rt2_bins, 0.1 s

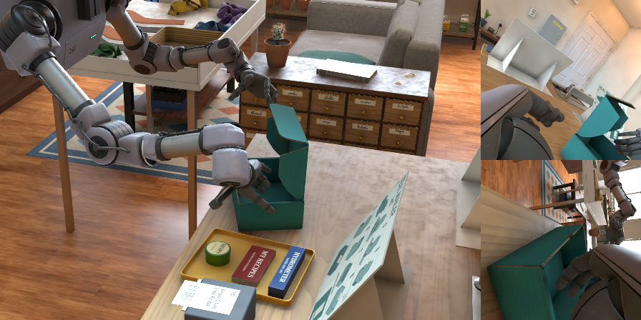R 650 -244 924, 56 37 -74, -55 83 0, 68, tips 15 5 124, 24 88 125, 5 88 125, -14 88 122, -39 101 104. L 497 209 986, -2 -97 -26, -99 5 -12, 96, tips 15 12 123, 25 -101 126, 5 -107 125, -16 -106 122, -39 -100 104. Base. Camera 969 -1665 1781, -23 86 -46, 96 27 2

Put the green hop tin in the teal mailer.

0 125 120 136 133 139 112 74 128 128 128 128 128 128 128 128 128 128 128 128 128 128 128 128 128 128 128 128 128 0 128 128 128 128 128 128 128 128 128 128 128 128 128 128 128 128 128 128
